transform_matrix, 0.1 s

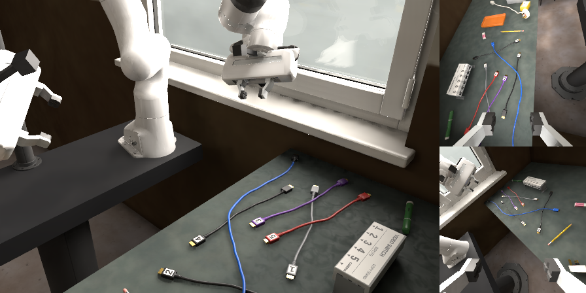R 431 -129 337, 38 74 -56, 71 -62 -33, 80. L 494 348 265, 28 -65 -71, -96 -14 -25, 44. Camera 1037 -362 606, -59 64 -48, 73 68 0
right matrix: 0.590 0.711 0.383 0.431 0.270 -0.620 0.736 -0.129 0.761 -0.331 -0.558 0.337; gripper: 0.080
left matrix: -0.061 -0.958 0.279 0.494 -0.748 -0.142 -0.648 0.348 0.661 -0.248 -0.708 0.265; gripper: 0.044

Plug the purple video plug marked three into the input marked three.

right matrix: 0.590 0.712 0.381 0.431 0.270 -0.619 0.737 -0.129 0.761 -0.332 -0.558 0.337
left matrix: -0.089 -0.979 0.182 0.532 -0.739 -0.058 -0.671 0.326 0.668 -0.194 -0.718 0.237
